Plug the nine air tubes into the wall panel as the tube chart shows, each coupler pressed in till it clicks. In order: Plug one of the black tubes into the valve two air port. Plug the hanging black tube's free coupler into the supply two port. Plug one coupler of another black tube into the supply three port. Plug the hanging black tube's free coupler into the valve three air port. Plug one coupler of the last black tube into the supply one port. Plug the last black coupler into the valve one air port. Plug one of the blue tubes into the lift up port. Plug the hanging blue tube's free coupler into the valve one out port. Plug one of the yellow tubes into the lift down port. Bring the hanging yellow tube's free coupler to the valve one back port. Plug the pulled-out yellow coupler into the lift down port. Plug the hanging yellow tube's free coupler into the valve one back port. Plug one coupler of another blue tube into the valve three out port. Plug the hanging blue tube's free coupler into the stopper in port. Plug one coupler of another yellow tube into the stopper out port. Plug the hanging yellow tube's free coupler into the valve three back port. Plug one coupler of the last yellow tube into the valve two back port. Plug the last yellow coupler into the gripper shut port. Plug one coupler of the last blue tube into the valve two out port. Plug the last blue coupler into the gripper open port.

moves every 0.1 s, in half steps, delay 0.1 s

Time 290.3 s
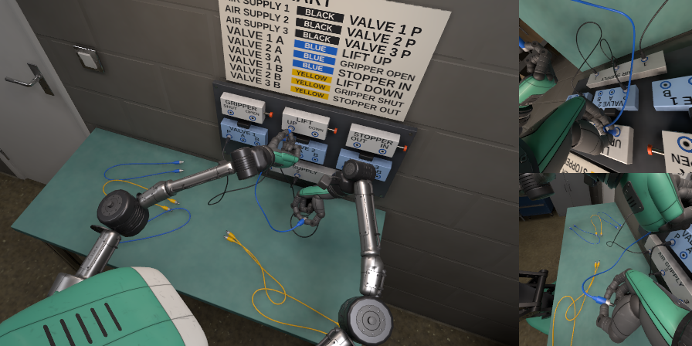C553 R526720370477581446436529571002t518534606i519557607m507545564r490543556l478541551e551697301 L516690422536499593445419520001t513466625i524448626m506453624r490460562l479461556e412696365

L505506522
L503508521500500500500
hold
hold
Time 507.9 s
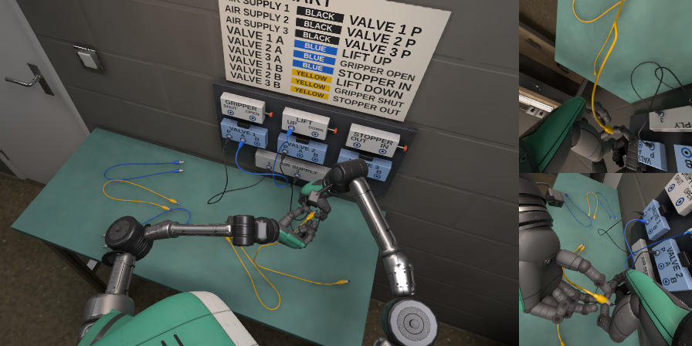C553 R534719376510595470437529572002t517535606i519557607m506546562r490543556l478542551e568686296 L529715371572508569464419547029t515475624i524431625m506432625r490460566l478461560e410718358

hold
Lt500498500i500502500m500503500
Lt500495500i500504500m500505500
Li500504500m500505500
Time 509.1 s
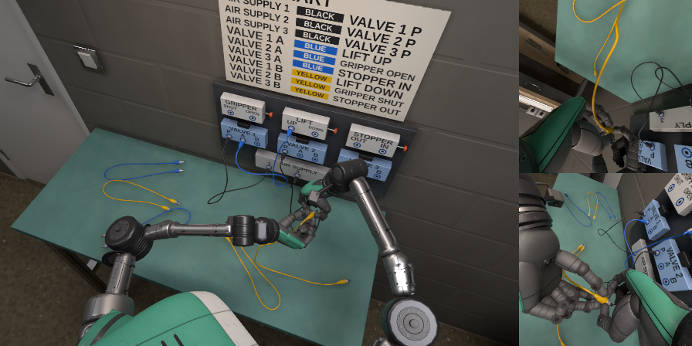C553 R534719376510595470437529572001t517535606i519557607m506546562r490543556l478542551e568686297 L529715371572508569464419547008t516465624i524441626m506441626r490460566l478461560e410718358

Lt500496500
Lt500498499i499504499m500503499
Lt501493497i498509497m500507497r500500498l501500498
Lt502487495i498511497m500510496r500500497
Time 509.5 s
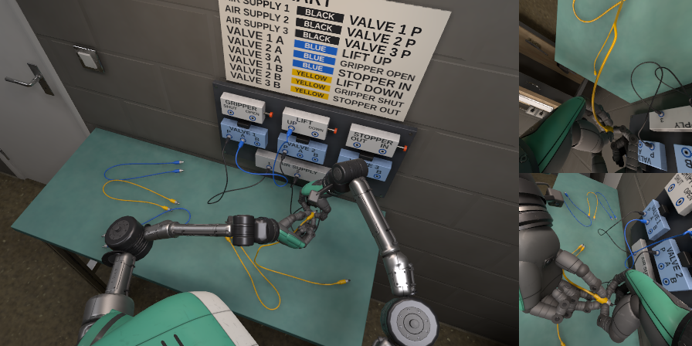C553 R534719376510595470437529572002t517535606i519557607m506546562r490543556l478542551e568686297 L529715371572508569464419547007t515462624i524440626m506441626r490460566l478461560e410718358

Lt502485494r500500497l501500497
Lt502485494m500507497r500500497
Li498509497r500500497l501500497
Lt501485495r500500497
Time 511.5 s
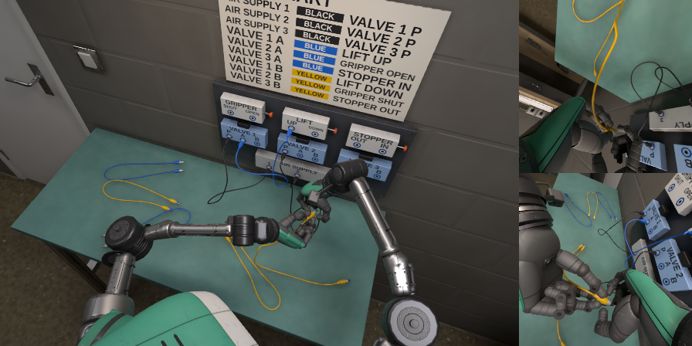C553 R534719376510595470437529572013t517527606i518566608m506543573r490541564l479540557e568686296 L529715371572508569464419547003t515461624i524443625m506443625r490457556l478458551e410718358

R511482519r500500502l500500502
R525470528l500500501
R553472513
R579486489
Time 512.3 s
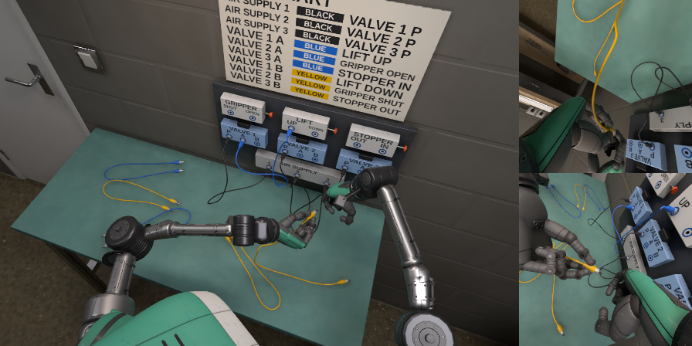C553 R551721373507596474446525580012t517528606i518566608m506543574r490541566l479539559e574687290 L529715371572508569464419547003t515461624i524443625m506443625r490457556l478458551e410718358

R521574449516530501500e557534406
R526574450516532501500
R526572450516532501500
R524570449516532501500
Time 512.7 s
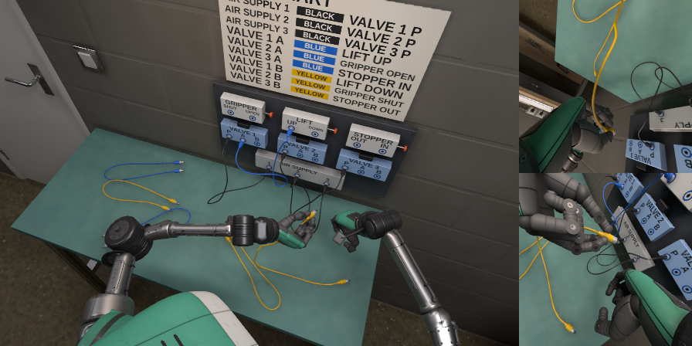C553 R556737363503599485466515593012t517528606i518566608m506543574r490541566l479539559e586694271 L529715371572508569464419547003t515461624i524443625m506443625r490457556l478458551e410718358

R526566445516532501500
R526560445514530500500
R522548452512524500500
R515532467509516501500
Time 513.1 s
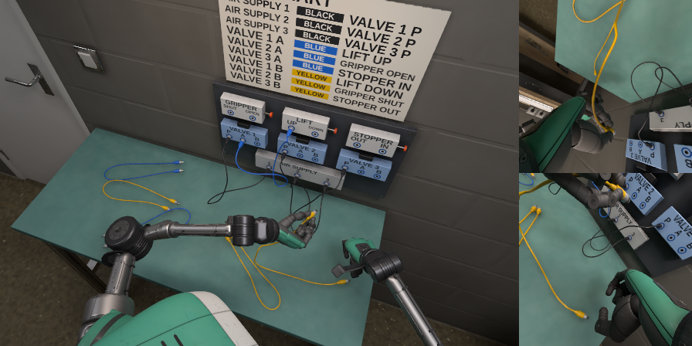C553 R562751352500600496488504599012t517528606i518566608m506543574r490541566l479539559e591702252 L529715371572508569464419547003t515461624i524443625m506443625r490457556l478458551e410718358

R510518480504510501500
R505510492
R502504497
hold
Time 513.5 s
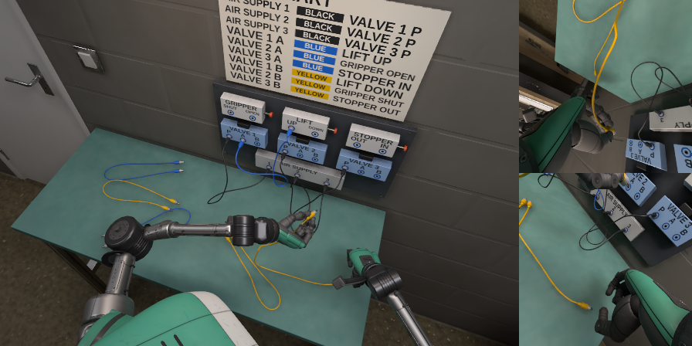C553 R564754349500600500495500600012t517528606i518566608m506543574r490541566l479539559e591705244 L529715371572508569464419547003t515461624i524443625m506443625r490457556l478458551e410718358

hold
hold
R500498500
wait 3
R499534504500492500500
R499570509500482500500
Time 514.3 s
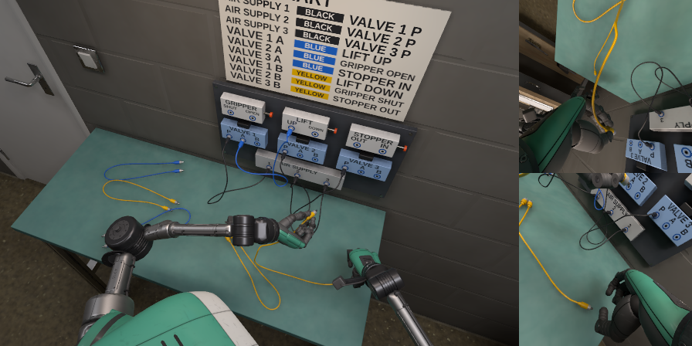C553 R564755349500600500494500600012t517528606i518566608m506543574r490541566l479539559e591705244 L529715371572508569464419547003t515461624i524443625m506443625r490457556l478458551e410718358

R499588509500478500500
R499582509502480501500e501508517
R499560504502488501500
R500534500
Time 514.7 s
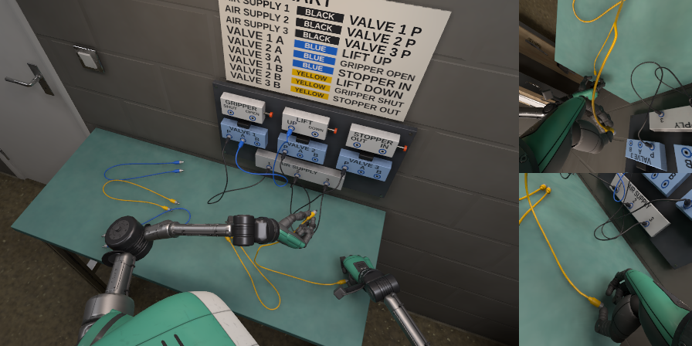C553 R564773351500600499479501598012t517528606i518566608m506543574r490541566l479539559e592707247 L529715371572508569464419547003t515461624i524443625m506443625r490457556l478458551e410718358

R499522497
R498516499
R500510500
hold
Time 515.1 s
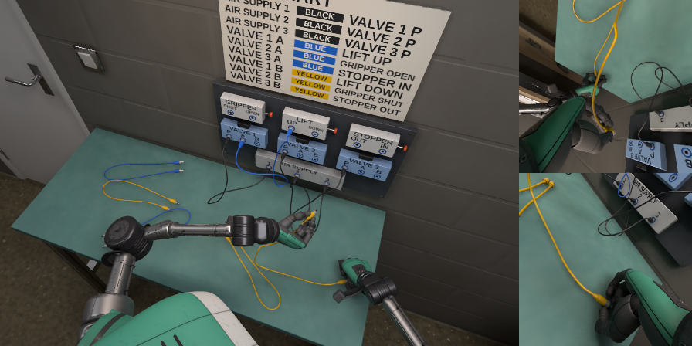C553 R564777351500600500479500598012t517528606i518566607m506543574r490541566l479539559e592708249 L529715371572508569464419547003t515461624i524443625m506443625r490457556l478458551e410717358

hold
Rt501505500i500496501
hold
Ri500496501
Rt500502500i500496501
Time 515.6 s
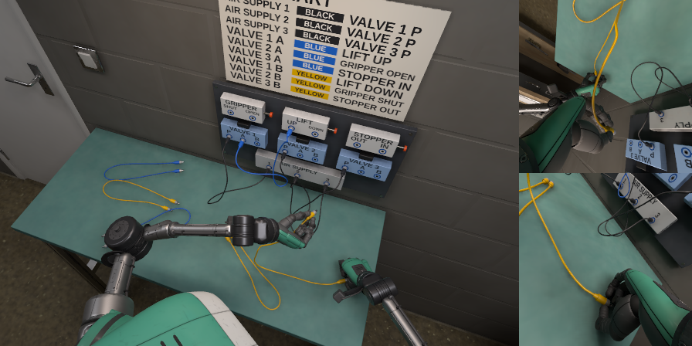C553 R564777351500600500479500598006t518532606i518563607m506543574r490541566l479539559e592708249 L529715371572508569464419547003t515461624i524443625m506443625r490457556l478458551e410718358

Ri501496501
Rt500502500i501496501
R499502497t500503500i501496500
Rt500499500i499500500
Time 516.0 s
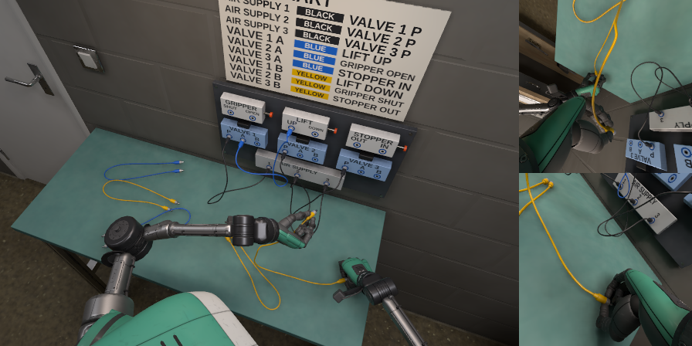C553 R564777351500600501479499598003t518534606i519559608m507543574r490541566l479539559e592708249 L529715371572508569464419547003t515461624i524443625m506443625r490457556l478458551e410718358

Rt500502498i500497498m500500499r500500499l500500499
Rt501506496i501494497m500500497r500500497l500500497
R501502498t501509495i501492496
R501500498t501507497i501493497m500500497r500500497l501500497 L498490506500496500500
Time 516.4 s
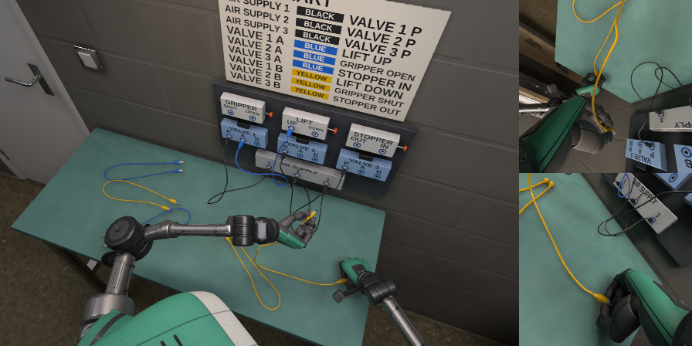C553 R563777351500600500479500598002t518534606i519558607m507544572r490541565l479539558e592708249 L529715371572508569464419547003t515461624i524443625m506443625r490457556l478458551e410718358

R501496498t501508497i502492497m500500497r500500497l501501498 L494472517503486499500
R500484500m500500497l501501498 L490454529504476498500
R500470500t501509496m500500497r500500497l500500498 L489442538504470498500
R500452500m500500497l500500498 L489436543505466496500
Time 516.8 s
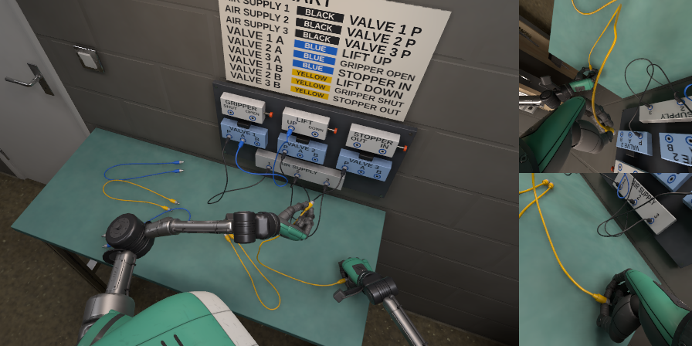C553 R564775351500600500479500598001t518535606i520557607m507544568r490541561l479540555e592708248 L527708376563506577458419541003t515461624i524443625m506443625r490457556l478458551e412715358

R500432500500498500500i500492496m500500497r500500497l500500498 L488436544505464496500
R498422503496494499500 L492440549505466496500
R490422508489484498500m500501498r499501498l500501498 L497444560505470496500
R485420512485476497500e497468541 L507460576504478498500
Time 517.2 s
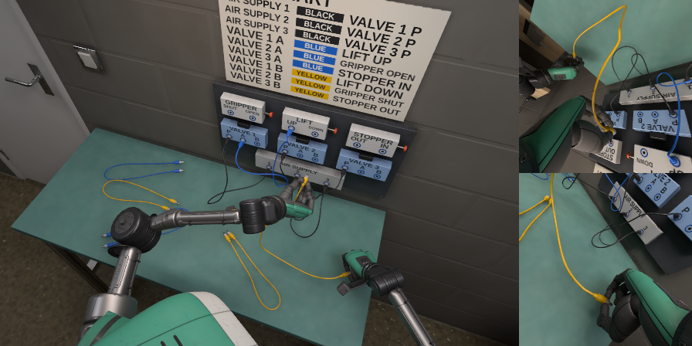C553 R563761351500600498476502597000t518535606i518557607m507544565r491540558l479540552e592706247 L525695387542501591447419526003t515461624i524443625m506443625r490457556l478458551e418707358

R481416514482474498500 L521482588
R481414514479472499500m500501499r500501499l500501499 L528496585
R480416513479472499500 L525502569502500501500
R481414514482472498500 L515500543
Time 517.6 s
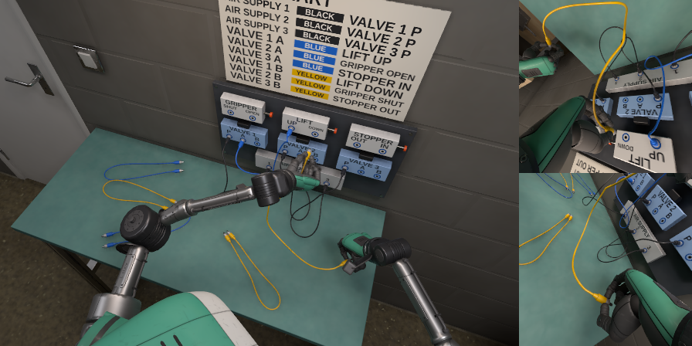C553 R560743353503599485457515589001t518535606i518557607m507545563r490542557l478542551e590699257 L529691405535501594445419521003t515461624i524443625m506443625r490457556l478458551e425703357

R482414512482474498500r500501499e476458563 L506498516e506502499
R481420511482476498500e472458561 L502498501e497496501
R482432510485478497500e473466552
R488452507488484500500e478476541
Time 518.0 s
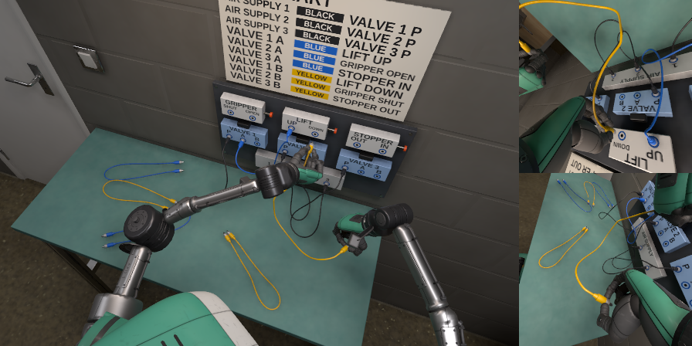C553 R556726356508596474442526577001t518535606i518557607m507545563r490543556l478542551e586691270 L530691409535500594445419520003t515461624i524443625m506443625r490457556l478458551e428702357

R495472504493492500500
R497486501496496499500
hold
hold
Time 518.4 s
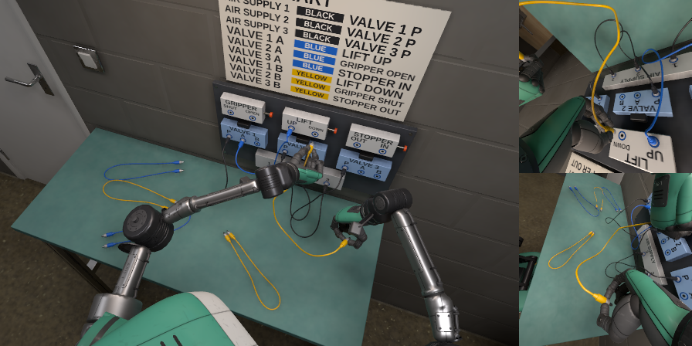C553 R554720356510595469437530572001t518535606i518557607m507545563r490543556l478542551e583687276 L530691409535500594445419521003t515461624i524443625m506443625r490457556l478458551e427701357

hold
hold
hold
hold
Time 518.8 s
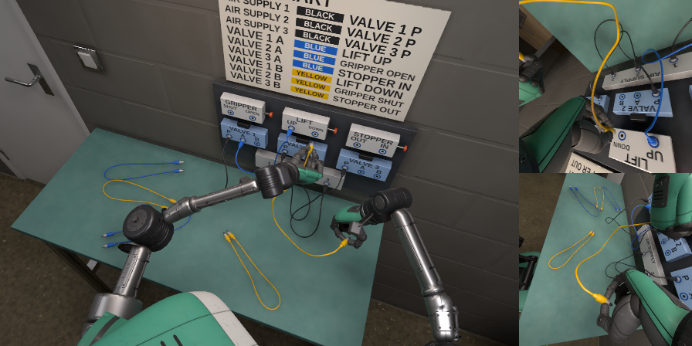C553 R554720356510595469437530572001t518535606i518557607m507545563r490543556l478542551e582687276 L530691409535500594445419521003t515461624i524443625m506443625r490457556l478458551e427701357

R500500500
hold
hold
hold
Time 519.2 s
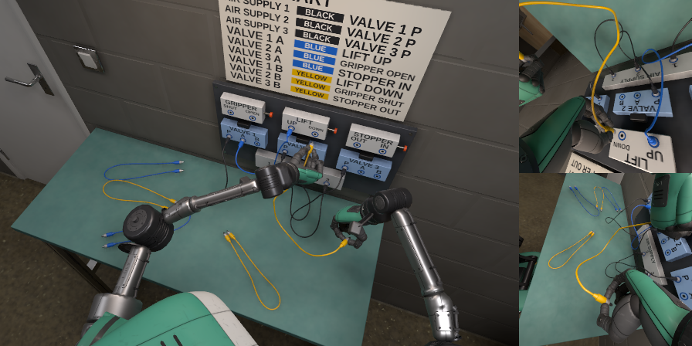C553 R554720356510595470437530572001t518535606i518557607m507545563r490543556l478542551e583687276 L530691409535500594445419521003t515461624i524443625m506443625r490457556l478458551e427701357

hold
hold
L499500504
L500498522497500501500
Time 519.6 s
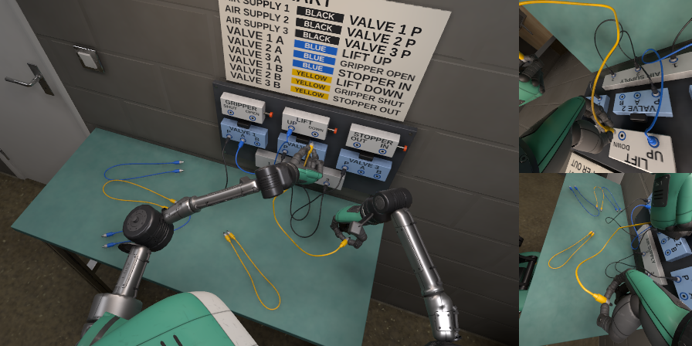C553 R554720356510595470437530572001t518535606i518557607m507545563r490543556l478542551e583687276 L530691409535500594445419521003t515461624i524443625m506443625r490457556l478458551e427701357

L502494537494498501500
L505494532
L506498516
L507500507
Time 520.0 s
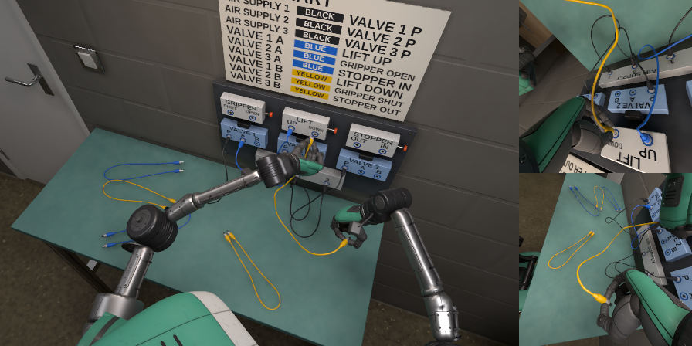C553 R554720356510595470437530572001t518535606i518557607m507545563r490543556l478542551e583687276 L531691415534503594446419522003t515461624i524443625m506443625r490457556l478458551e430700356

L507500507
L506500509
L503498509
L501498506
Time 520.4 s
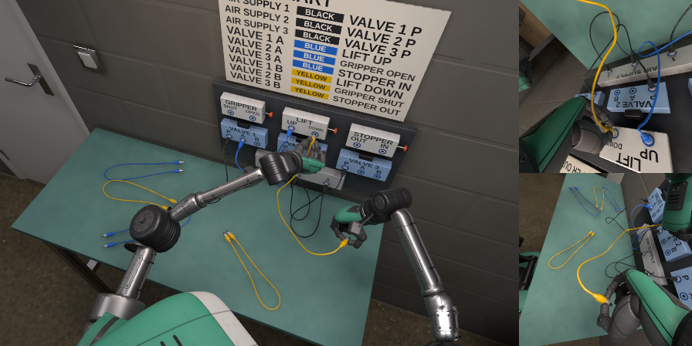C553 R554720356510595470437530572001t518535606i518557607m507545563r490543556l478542551e583687276 L533691417534503594446419522003t515461624i524443625m506443625r490457556l478458551e432700356

hold
L499500504
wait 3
L500500507
L501500510
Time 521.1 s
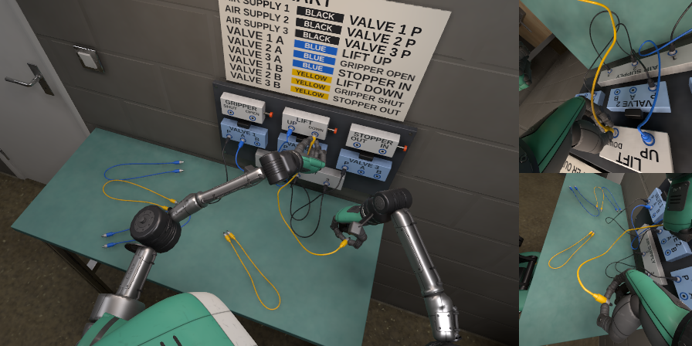C553 R554720356510595470437530572001t518535606i518557607m507545563r490543556l478542551e583687276 L533691417535502594446419522003t515461624i524443625m506443625r490457556l478458551e432700356

hold
hold
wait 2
Rt501508497i502491495
hold
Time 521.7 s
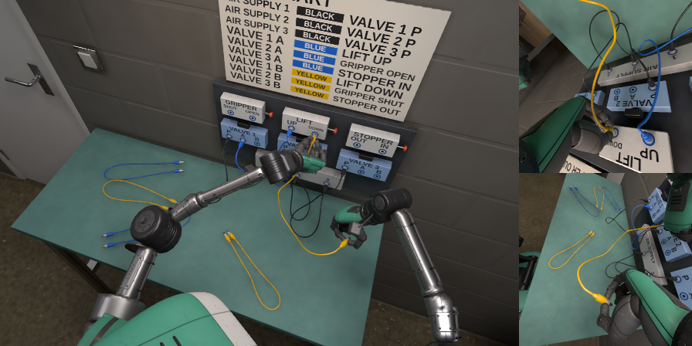C553 R554720356510595470437530572001t518535606i518557607m507545563r490543556l478542551e583687276 L533691417535502594446419522003t515461624i524443625m506443625r490457556l478458551e433700356

hold
L498500503t502487495i498508497m500507497r500500501l500500501
L496500502t501495498i499503499m500502499r500502503l501501504
L496500499501500498500t501504500i500497500m500497500r500501505l501503507
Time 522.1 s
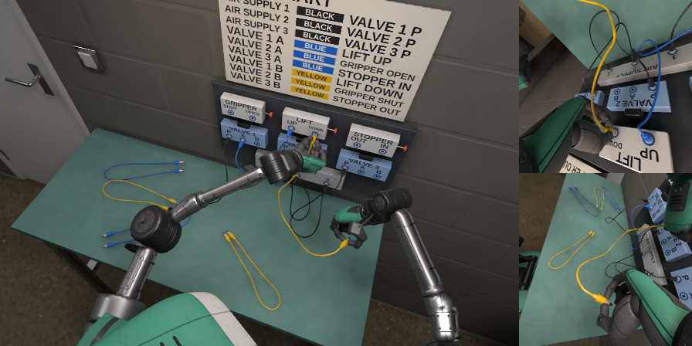C553 R554720356510595470437530572002t518535606i519557607m507545563r490543556l478542551e583687276 L533691417535502594446419522003t515461624i524443625m506443625r490457556l478458551e433700356

L496500495t500507501i500495500m500495501r500502505l501502507
L495500490503500499500t500507501i500495500m501495501
L494500487503500499500i499497500r500500502l500500502
L497500491t500501500m500499500r500500502l500500501
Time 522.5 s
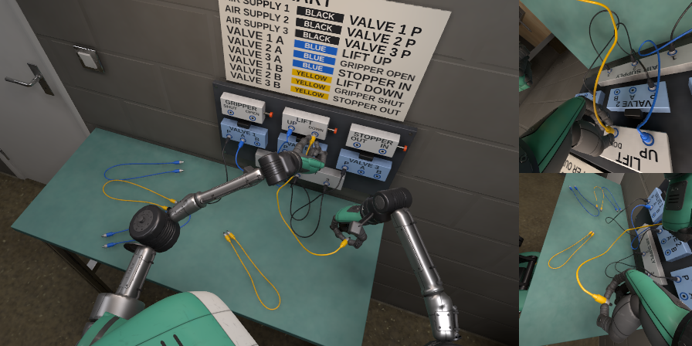C553 R554720356510595470437530572002t518535606i519557607m507545563r490543556l478542551e583687276 L532691416535501594445419521014t515467624i524438625m506439626r490459562l479461558e431701356

Lr500500502
Li500501500r500500502
Lr500500502
Lt500497500i500503500m500503500
Lt500495500i500505500m500506500
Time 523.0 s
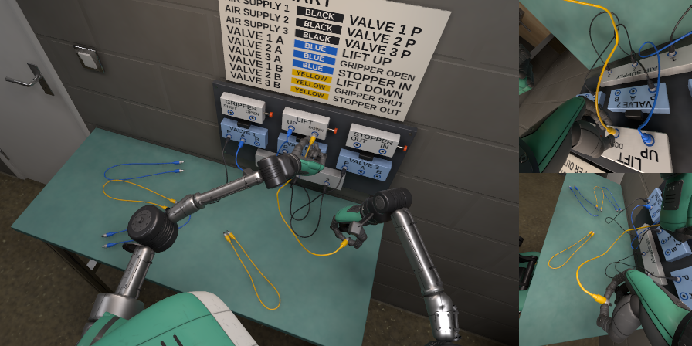C553 R554720356510595470437530572002t518535606i519557607m507545563r490543556l478542551e583687276 L532691415535501594445419521015t515468624i523438625m506438626r490459565l479461559e430701356

Lt500495500i500505500
Lt500495500i500505500m500506500
Lt500495500i500506500m500506500
Lt500496500i500506500m500506500
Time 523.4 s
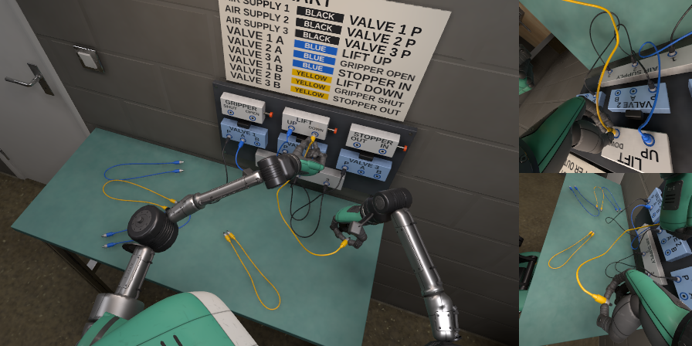C553 R554720356510595470437530572002t518535606i519557607m507545563r490543556l478542551e583687276 L532691415535501594445419521003t515462624i524443626m506445626r490459566l479461559e430701356

Lt500499499i500502499m500501499
Lt500494498i499504498m500502498
Lt501491497i499504498m500502498r500500497l500500498
L501498503t501490497i498506498m500504498
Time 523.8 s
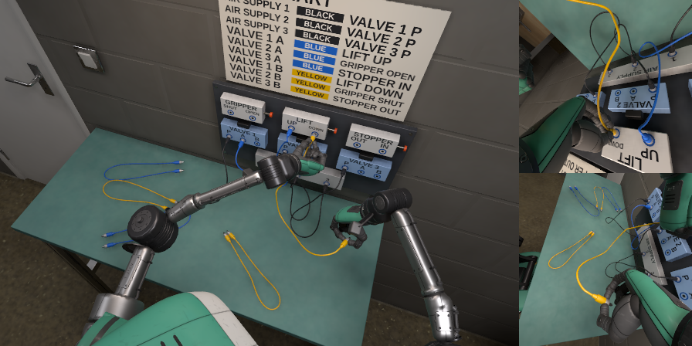C553 R554720356510595470437530572002t518535606i519557607m507545563r490543556l478542551e583687276 L532691415535501594445419521000t515461624i524445626m506448625r490459565l479461559e430701356

L501498506r500500497l501500497
Lt501491497r500500497
L501500506t501490497i499507498m500503499l501499498
Lt501489496i499508497r500500497l500499498
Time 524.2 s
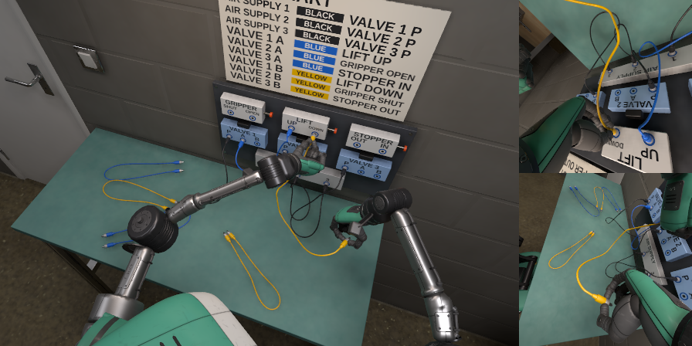C553 R554720356510595470437530572002t518535606i519557607m507545563r490543556l478542551e582687276 L532691415535501594445419521000t515460624i524445626m506450624r490459561l479460556e431701356

Lt501488496m499504499l500500498
Li498509497m499504498r500499497l500500498
Ll500499498
L501500506i497508497r500499498l500499498
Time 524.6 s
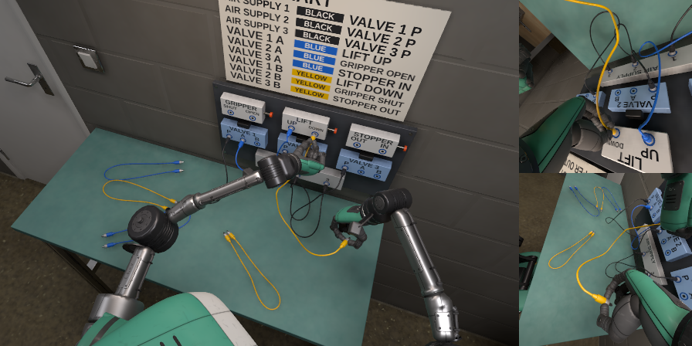C553 R554720356510595470437530572002t518535606i519557607m507545563r490543556l478542551e583687276 L532691415535501594445419521000t515458624i525446626m506451624r490459558l479460553e431701356

L502500508
L504500512r499499499l500499498
L503500517
L504502519
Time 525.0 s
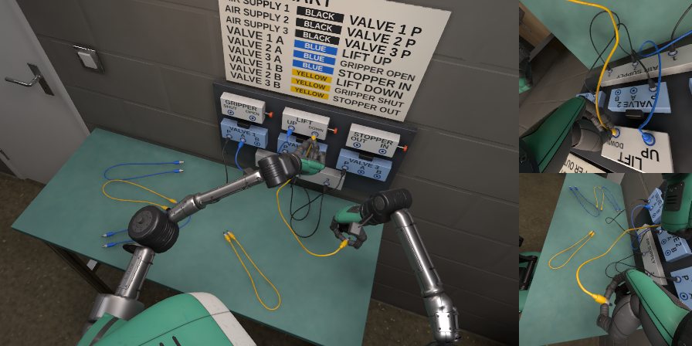C553 R554720356510595470437530572002t518535606i519557607m507545563r490543556l478542551e583687276 L533691416535501594445419521000t514458624i524446626m505451624r490458557l478458551e431701356

L505502522
hold
hold
hold
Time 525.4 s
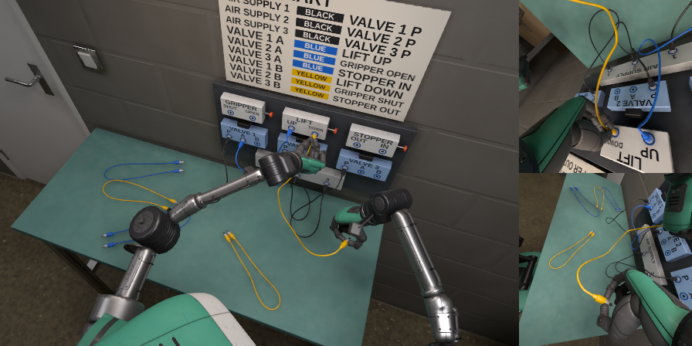C553 R554720356510595470437530572002t518535606i519557607m507545563r490543556l478542551e582687276 L533690417535501594445419521000t514458624i524446625m505451624r490458556l478458551e432701356

R502502504500500500500 L501502510
L498502503
Rt502509496 L497502501
R499500502 L497500498
L497500498
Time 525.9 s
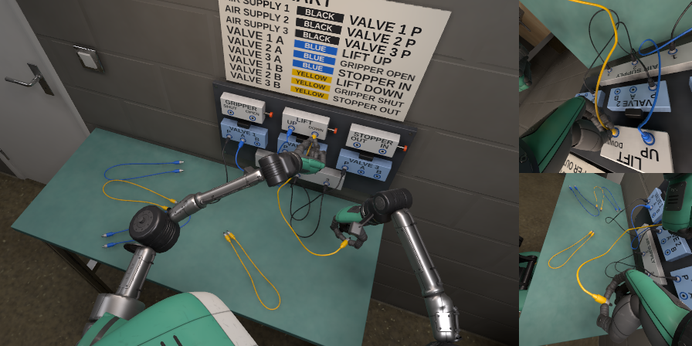C553 R555720356510595470437530572002t518535606i519557607m507545563r490543556l478542551e583687276 L533691416535500594445419521000t514458624i524446626m505451624r490458556l478458551e431701356

hold
hold
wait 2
Lt502491497i498506498m500501499l500500501
Lt501501499i500498499m501493500r500501504l501501503
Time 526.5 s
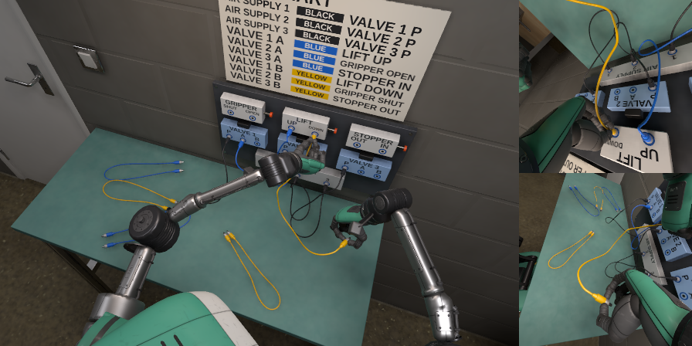C553 R555720356510595470437530572002t519535606i519557607m507545563r490543556l478542551e583687276 L533691416535500594445419521000t514458624i524446626m505451624r490458556l478458551e431701356

Lt501513500i500493499m501485501l501502506
Lt500517501i501487500m501487501r500502507l501502507
Lt500515501i500487500m500483502
Li499492500m500490501r500501505l500501503
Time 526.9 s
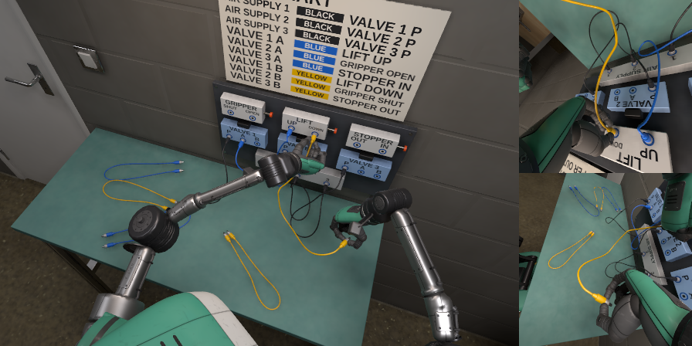C553 R554720356510595470437530572002t519535606i519557607m507545563r490543556l478542551e583687276 L532691416535501594445419521014t515468624i524439625m506439624r490459561l479460556e431701356

Lt500502500m500496501r500500502
hold
L499498497
L498498496
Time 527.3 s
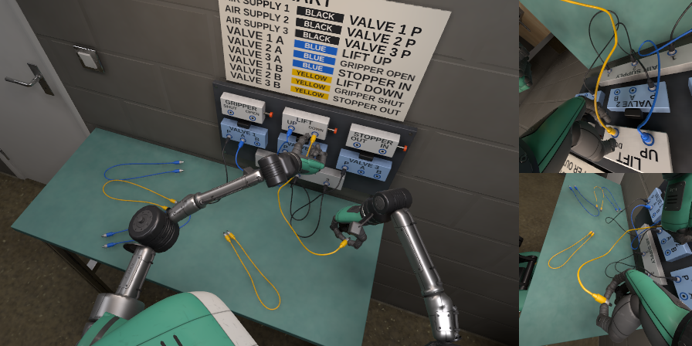C553 R554720356510595470437530572002t519535606i519557607m507545563r490543556l478542551e583687276 L532691416535501594445419521029t515475624i523431625m506431626r490460566l478461559e431701356

L494498487
L488500471r500500501
L483500453
L478498438
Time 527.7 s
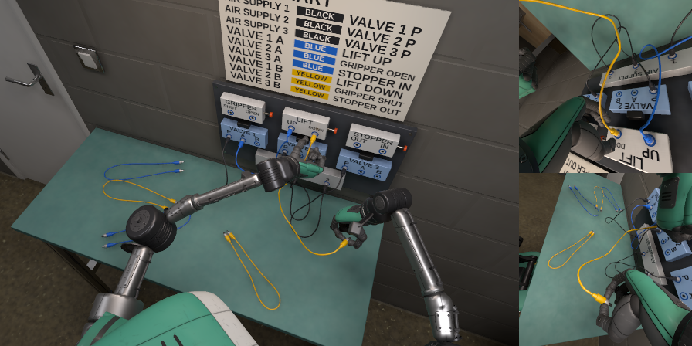C553 R554720356510595470437530572002t519535606i519557607m507545563r490543556l478542551e583687276 L531691412535500594445419521029t515475624i523431625m506431626r490460566l478461559e429701357

R490498508 L473506428500506500500
R475498524 L467522419501516498500
R458498539 L461536413501524498500
R446496550 L457542408501526498500
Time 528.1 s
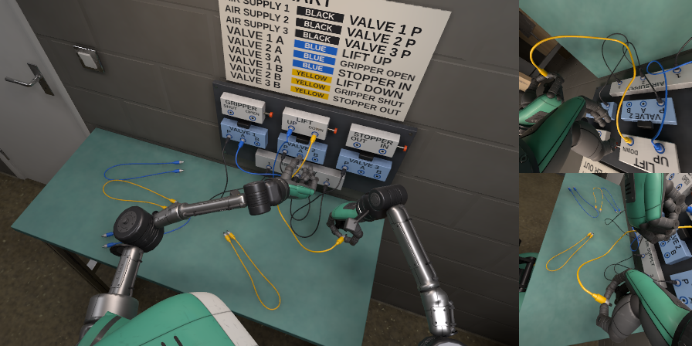C553 R551720360510595470437530572002t519535606i519557607m507545563r490543556l478542551e581687279 L525694395542499591446419524029t515475624i523431625m506431626r490460566l478461559e420705358

R442496555 L457542405500526500500e426528497
R442496555 L458542403500528500500
R448496547503500499500e458486546 L476544405502530501500
R459498538 L503550411503530499500
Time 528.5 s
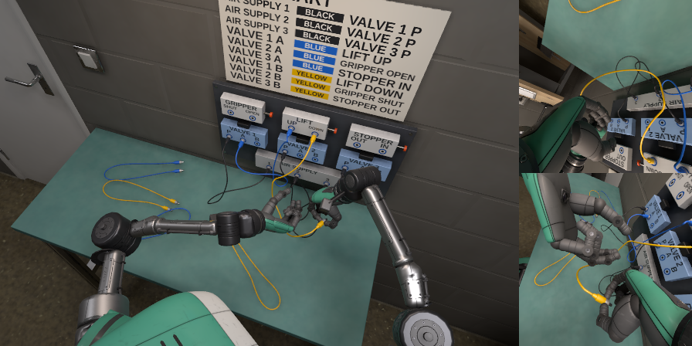C553 R539719371510595469437530572002t519535606i519557607m507545563r490543556l478542551e573685291 L516703375559498581451419534029t515475624i523431625m506431626r490460566l478461559e404712358

R474498526 L525548428501528498500
L536534452500520500500
L532522473500512500500
L520512484500508500500
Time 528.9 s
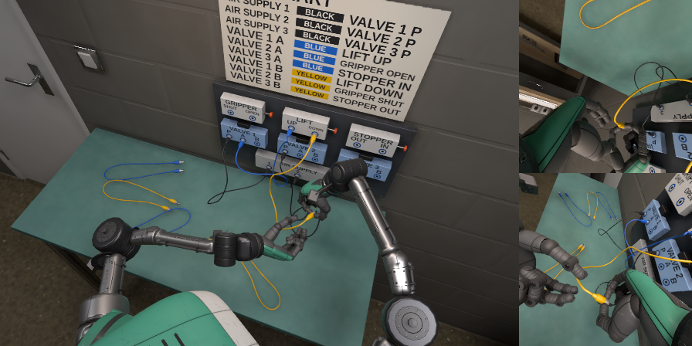C553 R534719376511595470437530572002t519535606i519557607m507545563r490543556l478542551e568684296 L522712361572497569458419541029t515475624i523431625m506431626r490460566l478461559e402718357

L507506493
hold
hold
hold
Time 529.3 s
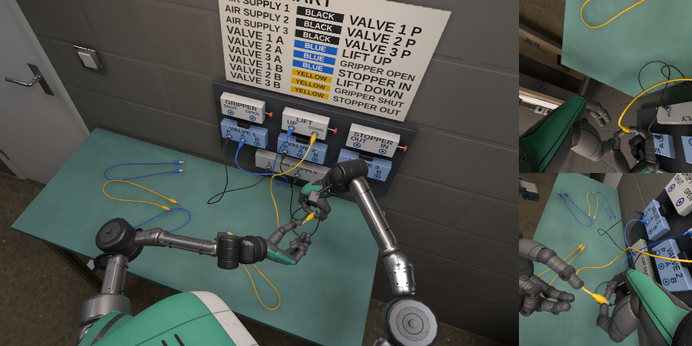C553 R534719376510595470437529572002t519535606i519557607m507545563r490543556l478542551e568684296 L523713360574497568458419542029t515475624i523431625m506431626r490460566l478461559e404719357

hold
hold
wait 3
L517498514501500498500
Rt501509495i501492496 L532498528504498498500
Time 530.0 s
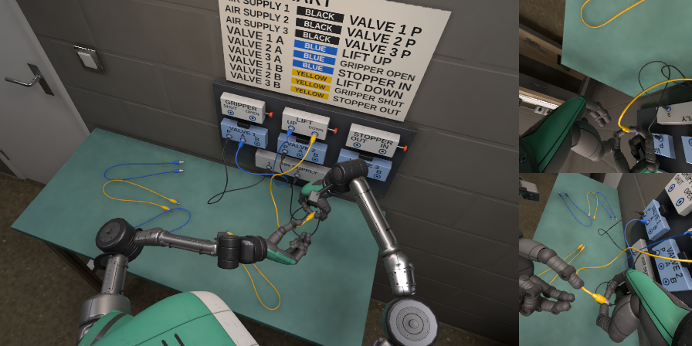C553 R534719376510595470437529572002t519535606i519557607m507545563r490543556l478542551e568684296 L524713360574497568458419542029t515475624i523431625m506431626r490460566l478461559e404719357

L531504532
L521508530
L509508527
L497510522
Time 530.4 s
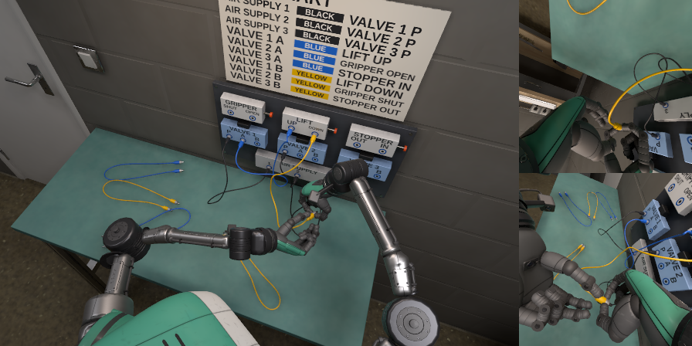C553 R535719376510595470437529572001t519535606i519557607m507545563r490543556l478542551e568684296 L529714367573496568457419540029t515475624i523431625m506431626r490460566l478461559e408719358

L493510514
L495508508
L498502503
L499500502
